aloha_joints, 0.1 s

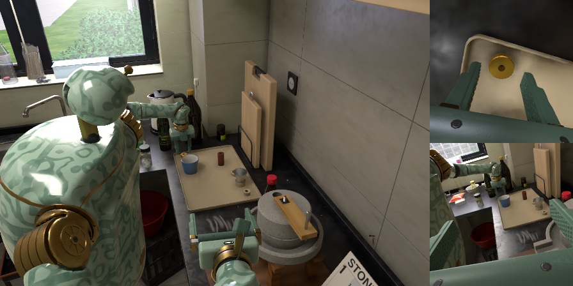R joints 41 48 -16 121 -69 78 -71, 387 -121 363, -15 99 -7, 99 15 -1, 110. L joints 126 117 -127 80 -127 90 50, 198 704 43, -1 1 -100, 95 32 0, 49. Torso joints 279. Base. Camera 400 -670 863, -3 87 -49, 100 2 -3
[2.203, 2.045, -2.211, 1.395, -2.214, 1.571, 0.874, 0.45, 0.708, 0.836, -0.287, 2.110, -1.209, 1.364, -1.240, 1.00, 0.279, 0.000, 0.000, 0.000]

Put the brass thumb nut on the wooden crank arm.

[2.243, 2.040, -2.286, 1.365, -2.193, 1.513, 0.889, 0.45, 0.709, 0.837, -0.286, 2.112, -1.209, 1.364, -1.238, 1.00, 0.279, 0.000, 0.000, 0.000]
